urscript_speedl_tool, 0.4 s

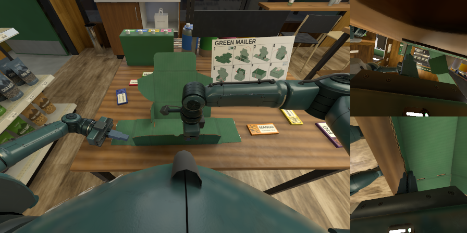R 49 447 272, 0 100 1, -2 -1 100, 3. L -203 474 284, 95 28 -15, 15 5 99, 0. Base. Head 3 50. Camera 515, 0 77 64, 100 0 0

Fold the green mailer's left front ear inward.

speedl(in_tool([0.000, 0.000, 0.000, 0.00, 0.00, 0.00]), a=5) # right
rq_move(255) # right
speedl(in_tool([-0.015, -0.085, 0.064, 0.00, 0.00, 0.00]), a=5) # left
rq_move(254) # left
set_base([0.000, 0.000, 0.000])
set_head([0.00, 0.00])
